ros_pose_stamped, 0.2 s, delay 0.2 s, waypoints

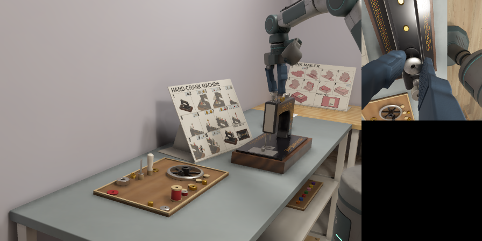R 297 -529 269, -12 15 -98, -67 72 19, 25. Base. Camera 498 1157 521, 10 -97 -23, -99 -11 5
pose: {position: {x: 0.2968, y: -0.5287, z: 0.2692}, orientation: {x: 0.363, y: -0.927, z: -0.092, w: 0.030}}
gripper: {position: 0.0251}
base: {forward: 0.0000, left: 0.0000, turn_left: 0.000}

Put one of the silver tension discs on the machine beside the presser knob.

pose: {position: {x: 0.2961, y: -0.5289, z: 0.2590}, orientation: {x: 0.367, y: -0.926, z: -0.086, w: 0.030}}
gripper: {position: 0.0220}
base: {forward: 0.0007, left: -0.0004, turn_left: 0.000}
